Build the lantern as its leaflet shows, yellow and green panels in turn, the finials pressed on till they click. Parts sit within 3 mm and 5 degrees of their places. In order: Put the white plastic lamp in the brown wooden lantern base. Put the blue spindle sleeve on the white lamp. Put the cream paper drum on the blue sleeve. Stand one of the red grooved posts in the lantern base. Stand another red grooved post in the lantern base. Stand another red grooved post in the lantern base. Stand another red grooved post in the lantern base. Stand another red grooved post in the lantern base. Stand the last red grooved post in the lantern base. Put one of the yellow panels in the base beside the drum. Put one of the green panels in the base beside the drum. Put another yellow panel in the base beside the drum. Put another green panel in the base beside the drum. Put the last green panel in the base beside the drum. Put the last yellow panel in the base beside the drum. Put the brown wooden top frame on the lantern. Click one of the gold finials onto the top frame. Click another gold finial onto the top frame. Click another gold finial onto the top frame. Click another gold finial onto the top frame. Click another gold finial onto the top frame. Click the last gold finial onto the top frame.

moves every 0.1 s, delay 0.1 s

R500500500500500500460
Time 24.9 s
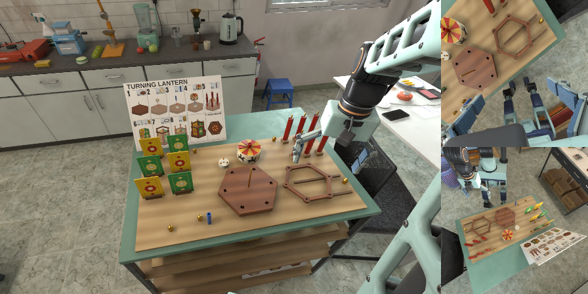C545 R569611343500600500597500477138e543502268

R493504506500498500460
R481511516500494500460
R469518527500491500460
R460522535500488500460
R456524538500486500462
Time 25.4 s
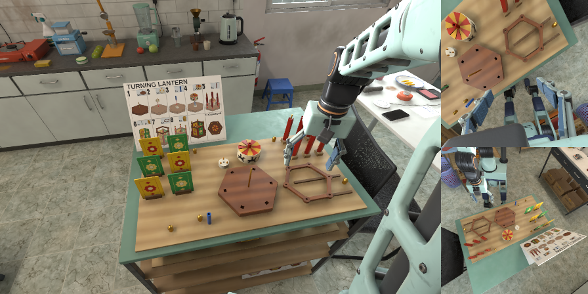C545 R557618353500600500599500489089e541505278

R455525539500486500500
R455525539501487500500
R455525539501487501500
R456528538501486501500
R458532537501487500500
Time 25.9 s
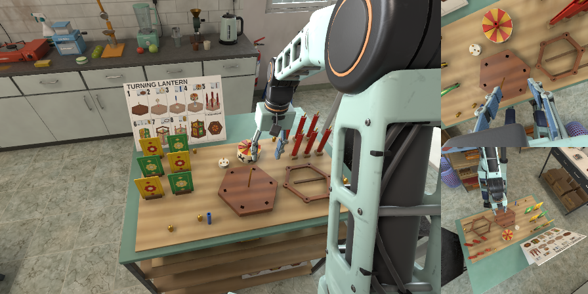C545 R532632374501600499599500515066e534517299

R459536536501488500500
R461538534502488501500
R463539533502488501500
R462539533501488501500
R467534530501490500500
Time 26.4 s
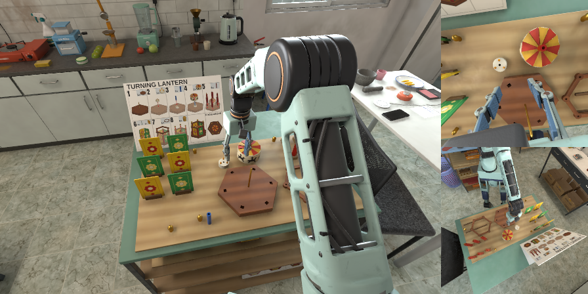C545 R510653392500600499593500537066e525538319

R475526523502492500500
R485515514502495501500
R495506506
hold
hold
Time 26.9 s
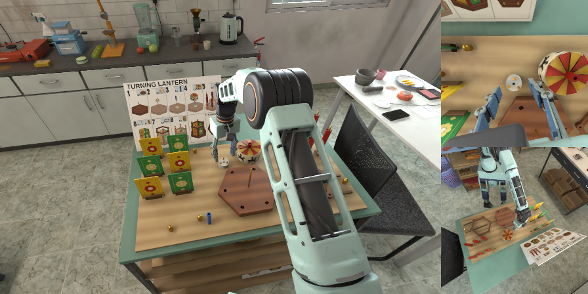C545 R502661399500600500590500545066e521548324

hold
hold
R499507499
R497514498
R497523498
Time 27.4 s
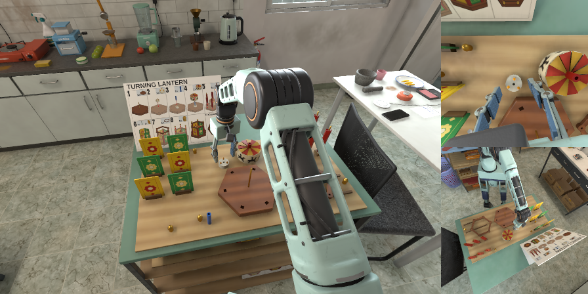C545 R502663398500600500590500544066e521549325

R499525500500500499500
R500517500
R500506500
hold
R500500500500500500467
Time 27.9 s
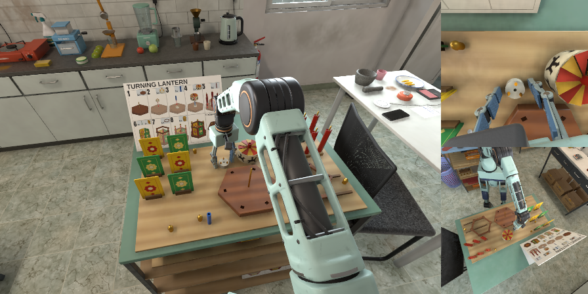C545 R502671398501600500590499545066e520553326

hold
hold
hold
hold
hold
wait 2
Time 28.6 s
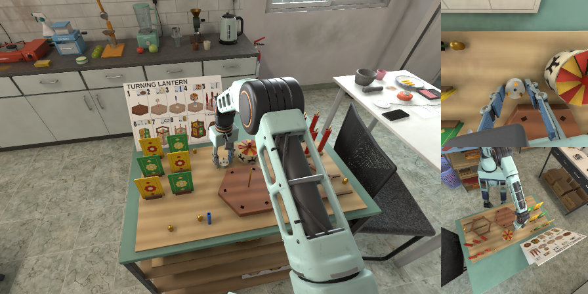C545 R501671398501600500590499545043e520553326

hold
hold
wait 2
R500485500
R501468499
R504454493
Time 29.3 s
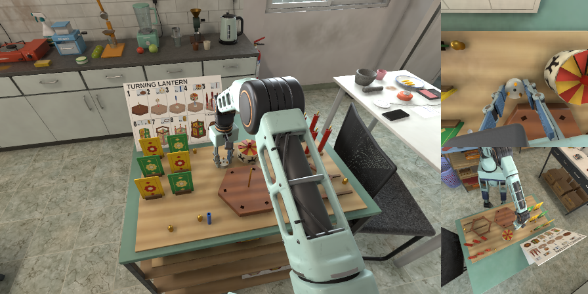C545 R502666398501600501590499545042e520549324

R509450486
R517451476
R524457465
R527462460
R527464460
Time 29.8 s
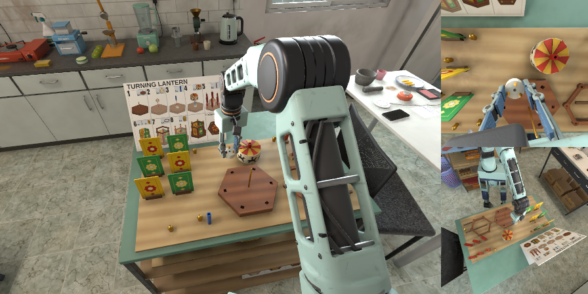C545 R510642386500600502590499544042e528525308

R529470458
R529479459
R522495468
R513509481
R506511492
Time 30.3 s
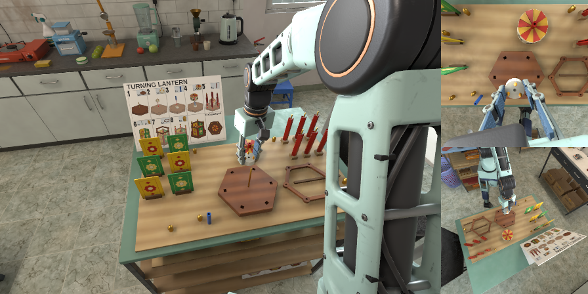C545 R523631367500600501590499544042e534513294

hold
hold
hold
R500501501
R501502501
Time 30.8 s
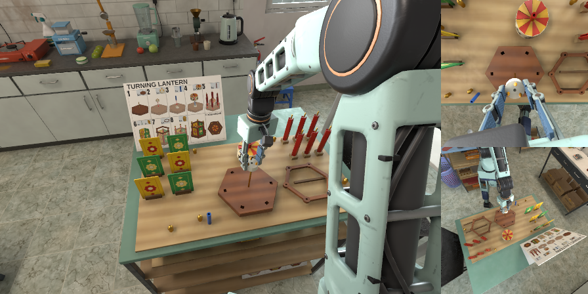C545 R525633365501600500590499544042e534513294

R502503501
R502504501
R501505500
R500505500
R500505500
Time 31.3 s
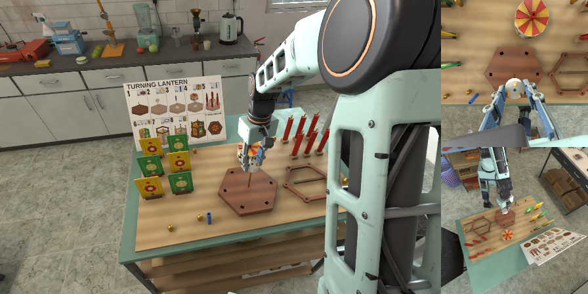C545 R525635366501600500590499544042e534514295

R500505500
R500505500
R500504500
hold
hold
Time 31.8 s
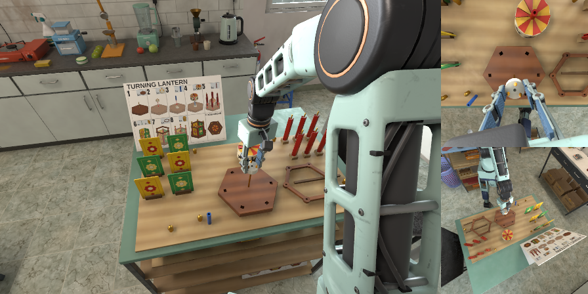C545 R525638366501600500590499544042e534515296

hold
R500514500
R500528500e494510514
R500536500
R500537500
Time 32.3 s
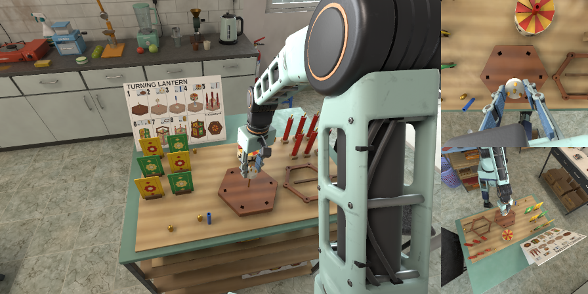C545 R525648366501600500590499544042e532519301

R500536500
R500532500
R500524500
R500515500
R500506500
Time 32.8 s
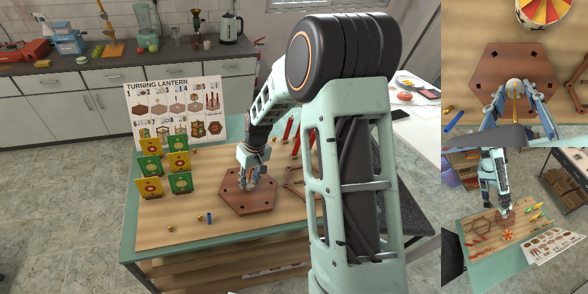C545 R525663366501600500590499545042e531526309

R500501500
hold
hold
R500500500500500500518
hold
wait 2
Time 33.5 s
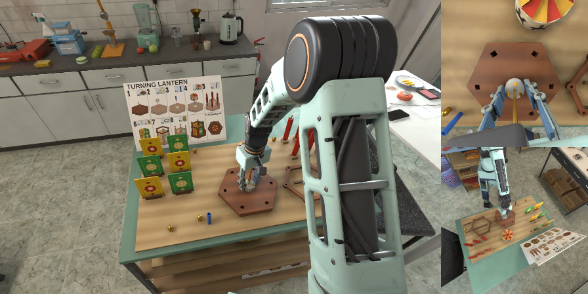C545 R525664366501600500590499545058e531526310

hold
hold
R500492500
R500479500
R500463500
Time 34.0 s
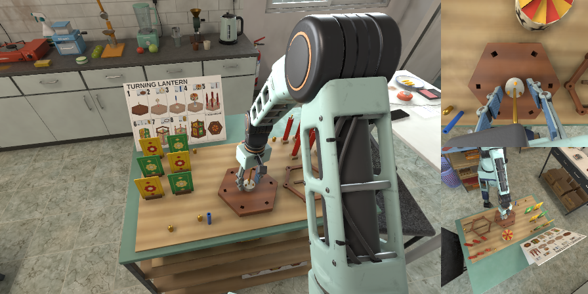C545 R525659366501600501590499545061e532524307

R500451499
R499444499
R498443498
R489456490499498500475
R474480477499496500500
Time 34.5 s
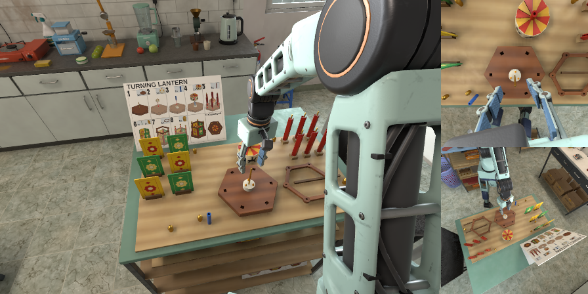C545 R523632364500600501589499545060e533512291

R462503467499495500500
R459516464500494499500
R460522464500494500500
R460525465499495500500
R462527466499495500500
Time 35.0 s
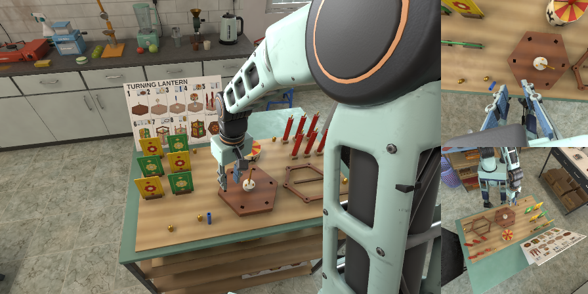C545 R502639345501600501584499554036e526509285

R463527467500494501500
R471526473500495501500
R483525484
R492519494
R498509498
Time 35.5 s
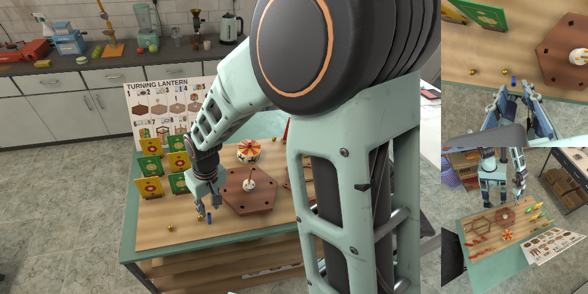C545 R489653333501600501580499559036e518513288

hold
hold
hold
R500507500
R500515500500500501500
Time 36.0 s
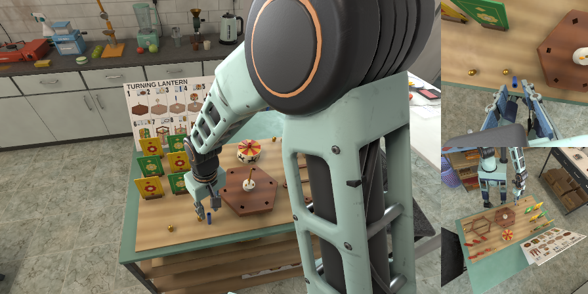C545 R489655333500600500580499559036e518514290

R500523500
R500527500
R500518500
R500506501
R500500500
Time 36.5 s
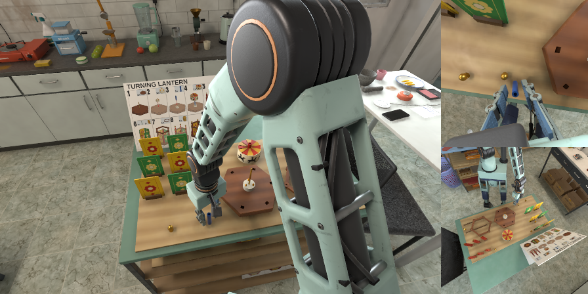C545 R489664333500600500580500559036e515518296

R500500500500500500471
hold
hold
hold
hold
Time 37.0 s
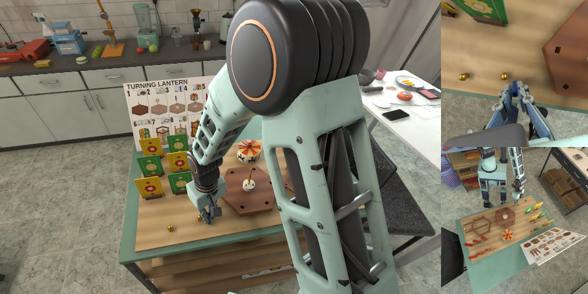C545 R489664333500600500580500559013e515519296

hold
hold
hold
R500483500
R501465501
R509456507500501500500
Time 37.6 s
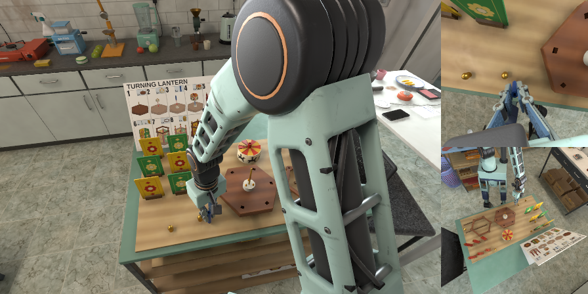C545 R489657333500600501580500559012e518514291

R519457517500503500500
R530460528499504500500
R539464535499505499500
R543466539499506499500
R543467539500506500500
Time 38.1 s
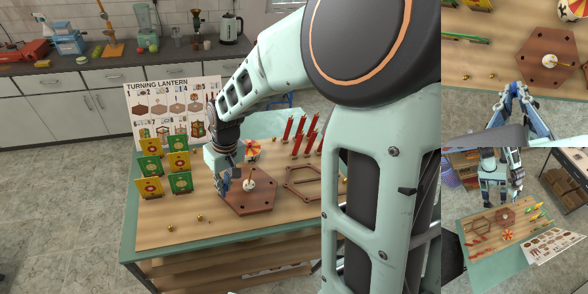C545 R506635348500600500585500553012e529509285

R543468539500506500500
R541473537500506499500
R531490528500504499500
R520505519501503499500
R509509509
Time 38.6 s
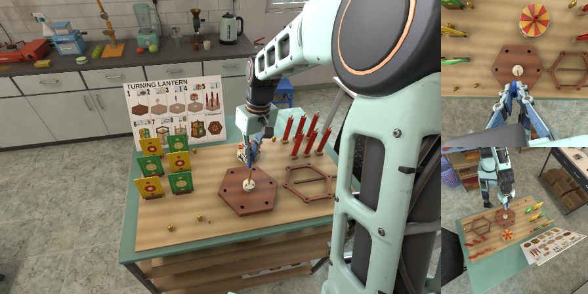C545 R524626365500600500589500545012e535511290

hold
hold
hold
hold
R501501500
R501503500500500501500
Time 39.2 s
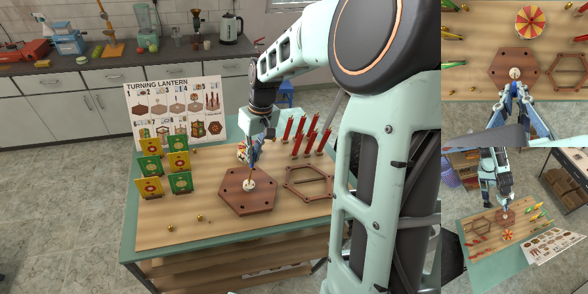C545 R525627366501600500589499545012e535511291

R501505500
R500505500
R500505500
R500506500
R500506500
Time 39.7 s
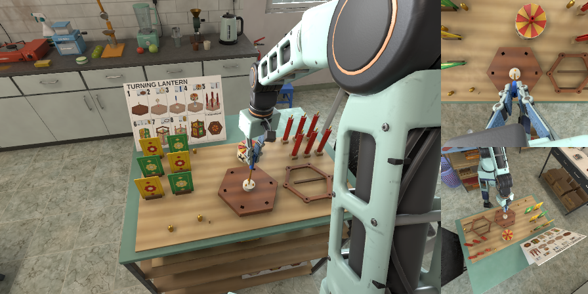C545 R525630366500600500589500545012e535512292

R500505500
hold
hold
hold
R500512501e495504507
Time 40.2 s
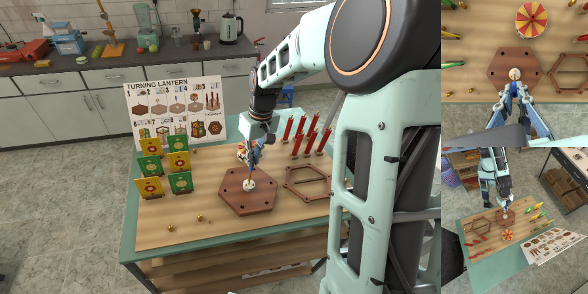C545 R525631366500600500589500545012e535513293

R500525501e495509513
R500532500
R500532500
R500529500
R500526500
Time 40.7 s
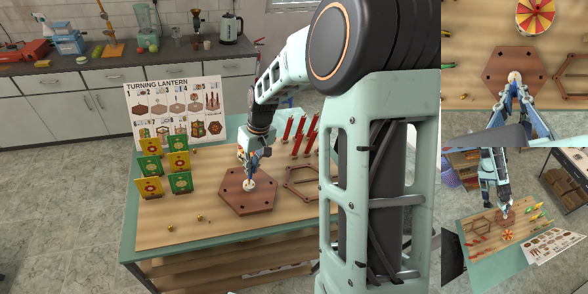C545 R525647366500600500589500545012e533518301

R500519500
R500512500
R500505500
hold
R500500500
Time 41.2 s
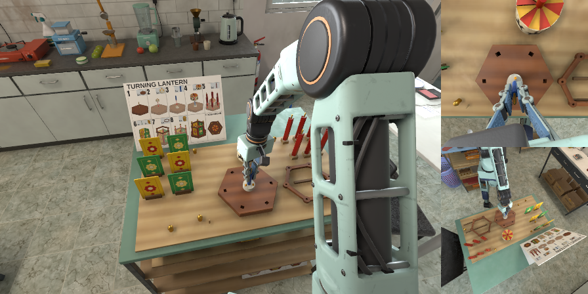C545 R525653366500600500589500545012e533521304

hold
R500500500500500500519
hold
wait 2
R500497500
R500483500
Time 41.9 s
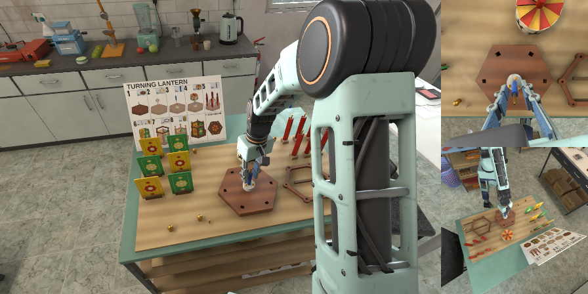C545 R525653366500600500589500545031e533520304

R500466500
R500451501
R500447508499500500507
R502470529
R505499550
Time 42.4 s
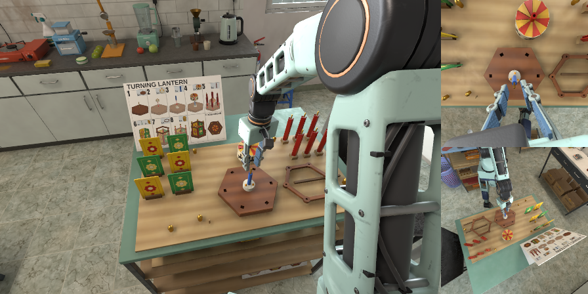C545 R525631369500600501589500545033e534515297

R506520560
R506526560
R506526560
R506526558502500500500
R505522547
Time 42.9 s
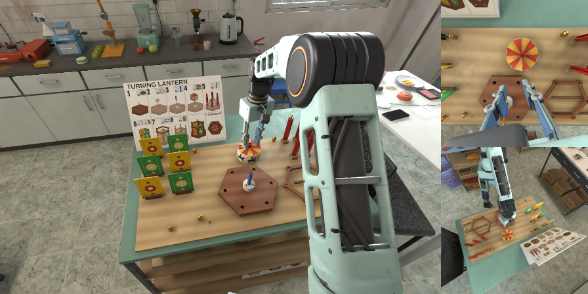C545 R528641400500600499589501545038e534541322

R504516534
R502509519
hold
hold
hold
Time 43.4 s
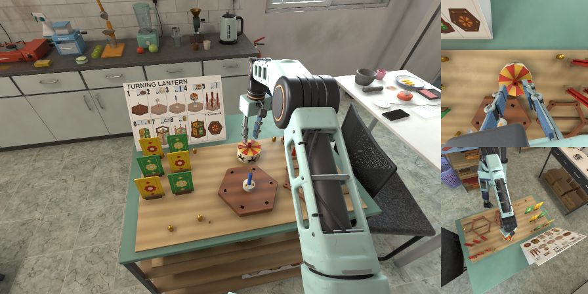C545 R529647413500600500589500545038e535552328

R500507501
R501515501
R501524501
R500527500
R500517500
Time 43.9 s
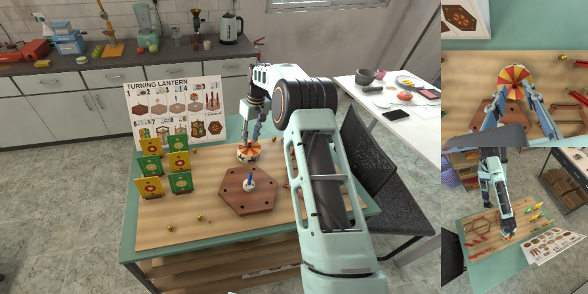C545 R529654413500600500589500545038e534556330

R500505500
hold
R500500500501500499469
hold
R499500500500500500500
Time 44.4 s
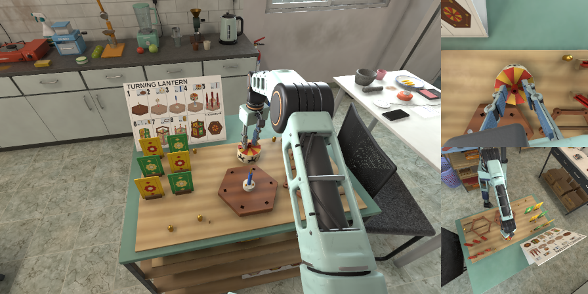C545 R529657413501600501589499545032e534556330

R500500500
hold
hold
hold
hold
R500485500
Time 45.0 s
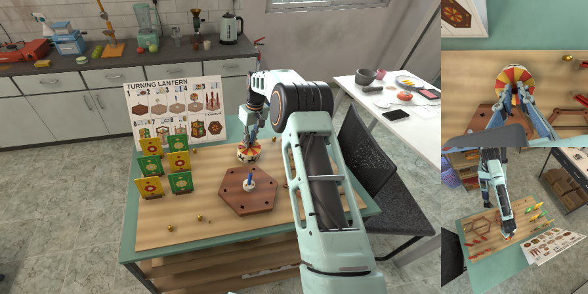C545 R529657413501600501589499545014e534556330

R500468499
R499453496
R499447491
R498448478
R496452466
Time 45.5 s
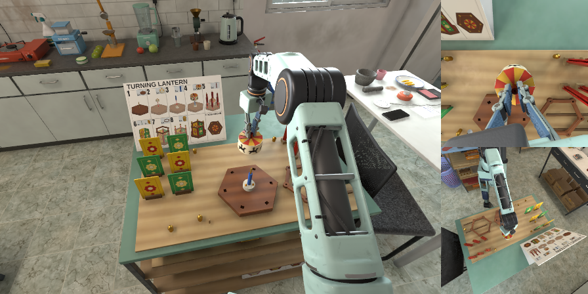C545 R529636410500600502589499545014e535541322

R495455459
R495459456
R495469451
R495480445
R494491442
